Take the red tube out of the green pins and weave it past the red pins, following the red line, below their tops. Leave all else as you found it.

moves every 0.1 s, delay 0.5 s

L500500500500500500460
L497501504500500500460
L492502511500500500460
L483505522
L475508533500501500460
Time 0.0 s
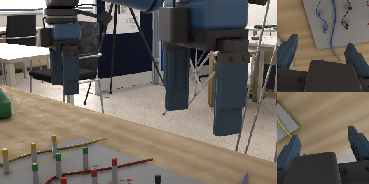C513 R462546459500600500459500591094e526495506 L517534364500600500459500591094e577498411

L471511539500501500460
L469513540500501500465
L470514540
L470516539
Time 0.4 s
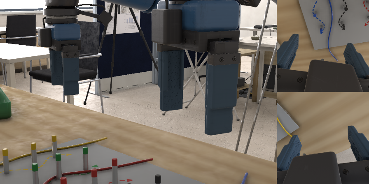C513 R462546459500600500459500591094e526495506 L514535367500600500459500591084e577498412

L471518538500501501500
L472520537
L477519530
L484515521
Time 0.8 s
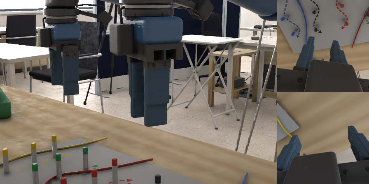C513 R462546459500600500459500591094e526495506 L501540384501600500460501592028e573498416

L491509511
hold
hold
hold
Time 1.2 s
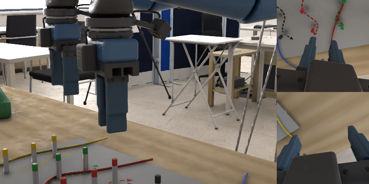C513 R462546459500600500459500591094e526495506 L489548400501600499461501592028e566496420

L500501500
L500508500
L501515500501500500500
L501522500
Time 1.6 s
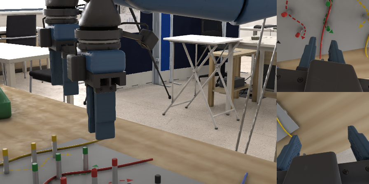C513 R462546459500600500459500591094e526495506 L485552404500600499461501592028e563495422

L501525500
L500521500
L500516500
L500511501
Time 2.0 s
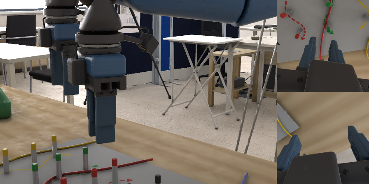C513 R462546459500600500459500591094e526495506 L485554404500600500461500592028e563495422

L500507501
L500503500
hold
hold
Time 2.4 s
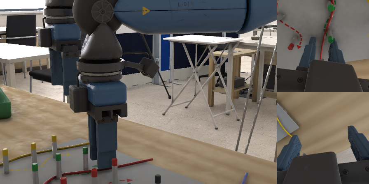C513 R462546459500600500459500591094e526495506 L486564404500600501461500592028e563494422

L500501500500500500472
hold
hold
hold
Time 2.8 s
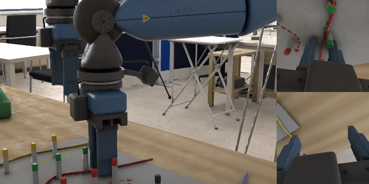C513 R462546459500600500459500591094e526495506 L486567404500600500461500592027e562494422

hold
hold
hold
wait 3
L500497500499501502500
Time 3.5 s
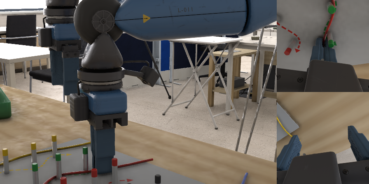C513 R462546459500600500459500591094e526495506 L486567404500600500461500592003e562494422

L500491499499503504500
L500481498498505506500
L500473497497505508500
L497471495496501509500
L494473493497495508500
L494478493498489505500
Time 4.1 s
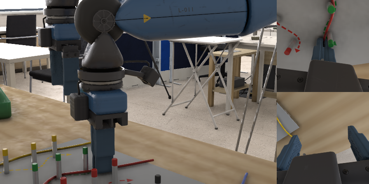C513 R462546459500600500459500591094e526495506 L486566404499600500461500592002e563495422

L496484494499484502500
L498490495499482501500
L500493496499482500500
L501494498500481500500
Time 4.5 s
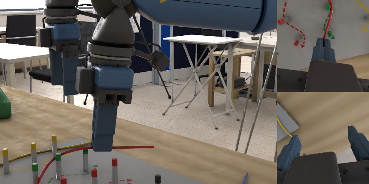C513 R462546459500600500459500591094e526495506 L485556403487599496466500594002e570498423

L502495498500481500500
L503497498500482500500
L503499498500482500500
L504500499500481500500
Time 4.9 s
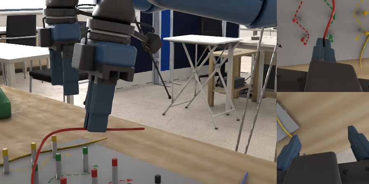C513 R462546459500600500459500591094e526495506 L483549400484598490447500585002e570498423

L505500500501481499500
L505501500501481499500
L505501500501482500500
L506502500500482500500
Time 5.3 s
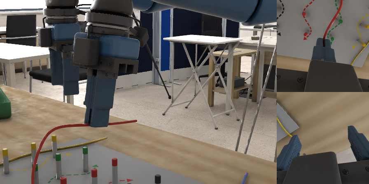C513 R462546459500600500459500591094e526495506 L484547399487598486425500566002e569497424

L506502500500481500500
L505502501501481500500
L505502501501482500500
L505502501502482500500
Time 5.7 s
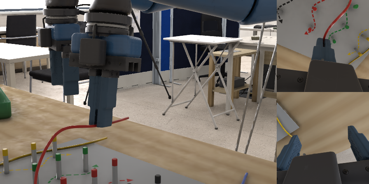C513 R462546459500600500459500591094e526495506 L486547399493598484409500541002e568497424

L505502501502481500500
L504502501503482500500
L504501500504482500500
L503500499505482501500
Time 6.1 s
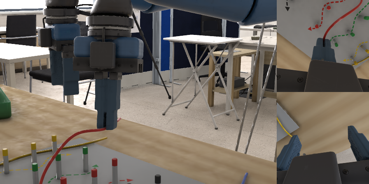C513 R462546459500600500459500591094e526495506 L488548399497599483401500514002e568497424

L502500499506484502500
L501500499505488502500
L501499500504492501500
L501499500502496501500
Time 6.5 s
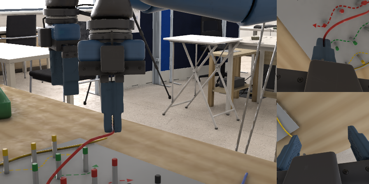C513 R462546459500600500459500591094e526495506 L490549399502599486401500485002e567496423

hold
L500500500
hold
hold
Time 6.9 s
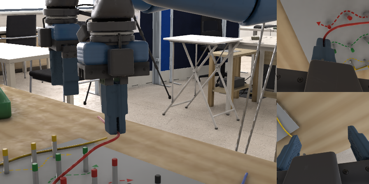C513 R462546459500600500459500591094e526495506 L491549399502600495407500462002e567496422

L500500500502497501500
L500499499504494502500
L500498498506490503500
L499498497508487505500
L499498496510486506500
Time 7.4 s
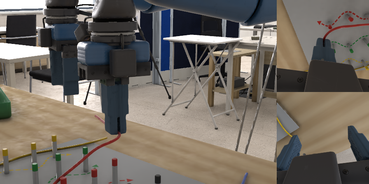C513 R462546459500600500459500591094e526495506 L491549399501600497409500459002e567496421

L498498496511486507500
L498498496510486508500
L497498496509487509500
L497498496510487510500
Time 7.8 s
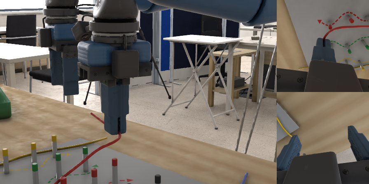C513 R462546459500600500459500591094e526495506 L491549399499600502413500451002e568497420

L496498496510487510500
L496499496509488511500
L495500495508488511500
L495501495508487512500
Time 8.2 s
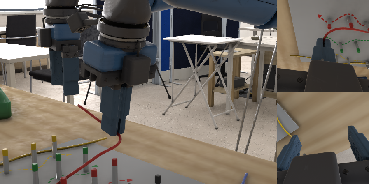C513 R462546459500600500459500591094e526495506 L490548397486598516425500433002e572498418

L494503496507488512500
L492508498506488512500
L490513500505490511500
L491518503504496508500
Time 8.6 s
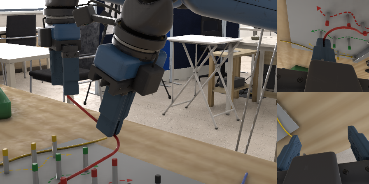C513 R462546459500600500459500591094e526495506 L488547395467591525440500420002e578500418

L493521506502503505500
L496516508501511502500
L501511510500516500500
L503506509499518499500
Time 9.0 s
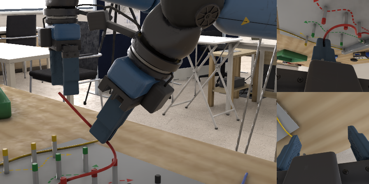C513 R462546459500600500459500591094e526495506 L485549393447580527456500410002e585501420

L505504509499519499500
L505502508498519498500
L505502506497518496500
L504502505495518496500
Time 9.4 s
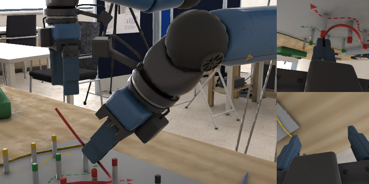C513 R462546459500600500459500591094e526495506 L482557396441574532452500412002e583501419

L504502505494518496500
L504503504493517495500
L504503503492516495500
L504503503490515495500
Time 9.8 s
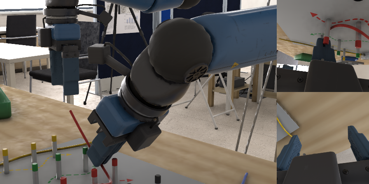C513 R462546459500600500459500591094e526495506 L484559399454576546430500429002e577499415

L504504502489515495500
L503505501489515496500
L502504501488514497500
L503505500487513497500
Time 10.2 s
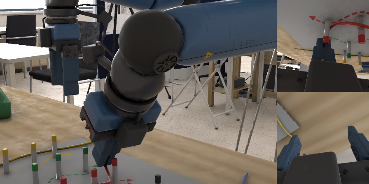C513 R462546459500600500459500591094e526495506 L486561401472583549413500450002e570496412

L503505500487513498500
L503505500487513498500
L503505500486513499500
L502504500486513500500
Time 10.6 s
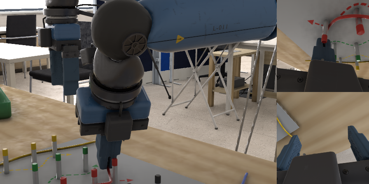C513 R462546459500600500459500591094e526495506 L487563402488591539404500472002e565494413

L502504500487512500500
L501504500490509501500
L501503500494506501526
L501502500497503500500
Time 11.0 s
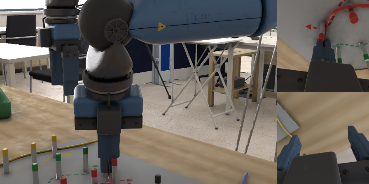C513 R462546459500600500459500591094e526495506 L488565402498598522400500492002e563494416

hold
hold
hold
hold
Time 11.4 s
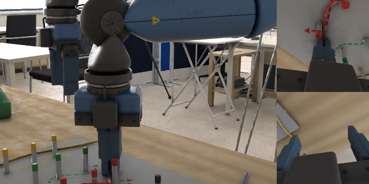C513 R462546459500600500459500591094e526495506 L489567402500600503400500510002e565495421

hold
hold
L499495500500499500500
L499485500
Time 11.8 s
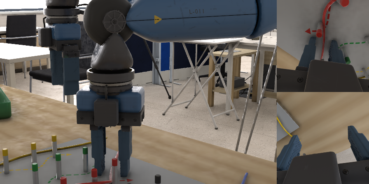C513 R462546459500600500459500591094e526495506 L489567402500600500401500513028e566496421

L500472502
L504463505500501500500
L510462510500504500500
L515464514500507500500
L519469516501510500500
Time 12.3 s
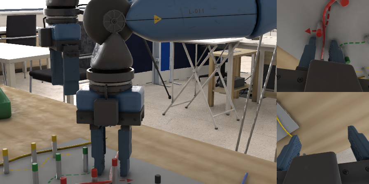C513 R462546459500600500459500591094e526495506 L489566402500600500401500512028e566496421

L521476516501511499500
L517485513500510499500
L512492509500507499500
L506496504
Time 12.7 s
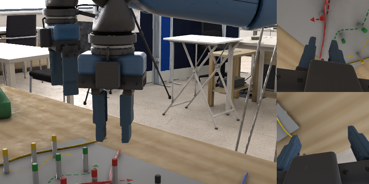C513 R462546459500600500459500591094e526495506 L491552404500600500401500515028e569497423

L502499501500501500500
hold
hold
hold
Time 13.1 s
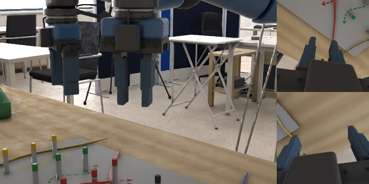C513 R462546459500600500459500591094e526495506 L499541411499600500404499529028e576500426

hold
hold
hold
hold
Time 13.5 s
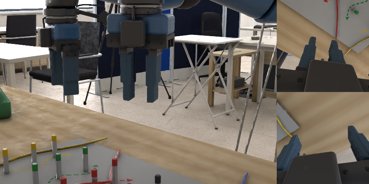C513 R462546459500600500459500591094e526495506 L500540412500600500405500532028e577500426

hold
hold
hold
hold
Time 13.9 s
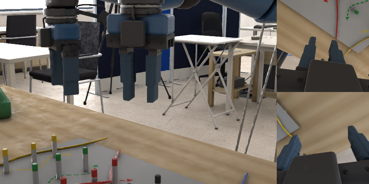C513 R462546459500600500459500591094e526495506 L501540412500600500405500532028e577500426

hold
hold
hold
hold
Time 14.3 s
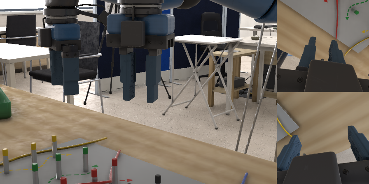C513 R462546459500600500459500591094e526495506 L500540412500600500405500532028e577500426

done
